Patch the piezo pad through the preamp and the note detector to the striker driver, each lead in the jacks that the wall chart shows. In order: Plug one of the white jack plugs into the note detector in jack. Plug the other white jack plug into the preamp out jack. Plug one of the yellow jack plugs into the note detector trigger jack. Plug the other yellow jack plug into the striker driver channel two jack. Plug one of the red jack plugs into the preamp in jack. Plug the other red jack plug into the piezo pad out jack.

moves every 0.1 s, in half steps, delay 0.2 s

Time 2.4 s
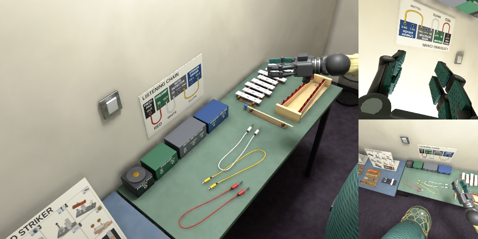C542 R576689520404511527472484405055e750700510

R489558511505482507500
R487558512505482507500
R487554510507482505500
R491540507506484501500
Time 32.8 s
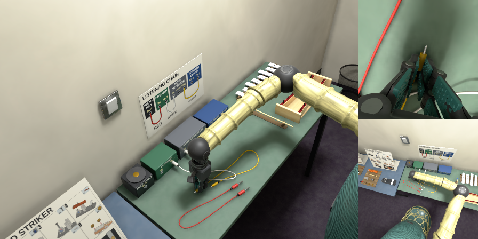C542 R499779450498600500435499576010e595699522

R517444526483524528500e588506548
R526444545477530531500e613512555
R531450561473534529500e627516551
R535460572469538524500e634524547
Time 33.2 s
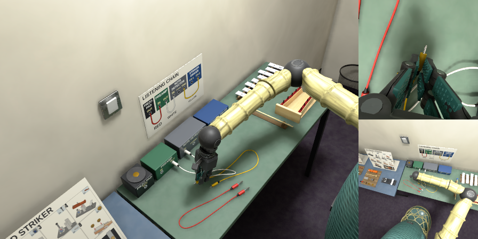C542 R502768456479597491449497586010e612699531

R536472580466538518500e635532538
R538484584463538512500e626532527
R536494586462538506500e615532519
R534504587462540499500e602532512
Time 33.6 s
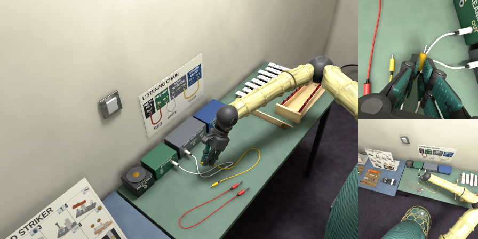C542 R510761473461589477475514596010e640705540

R532508587461540495500e585524506
R528514585465538490500e567522502
R526522582466538486500e552522500
R521530576466538482500e540518499
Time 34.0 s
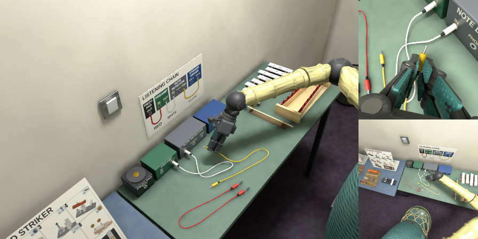C542 R517763494456582464508544589010e659711542

R514536569467538480500e526518499
R506538554469538477500e502518498
R499538538473536477500
R494528521482528480500
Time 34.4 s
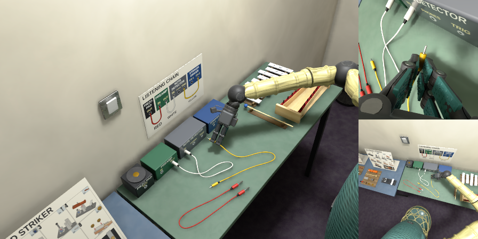C542 R520770507457579457537559572010e664715541

R493520509488518487500
R496510502495508493500
hold
R500498498500500500500
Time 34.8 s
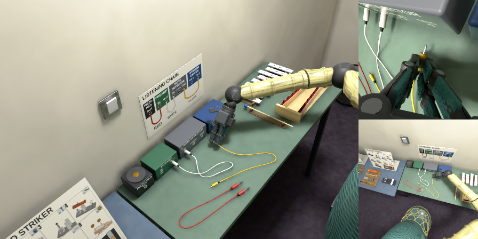C542 R519775510459579455553561559010e662715541

hold
R498500498
R496500500
R485496508
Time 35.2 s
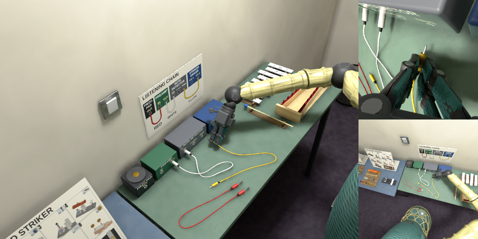C542 R518775510459579455553561559010e662715541

R474494515500502500500
R474496517e476504499
R480498515e482508498
R486498514500500500500
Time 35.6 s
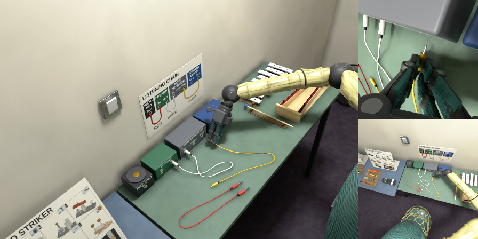C542 R514774513459579455553561559010e658716541

R487500512
R491500505
hold
hold
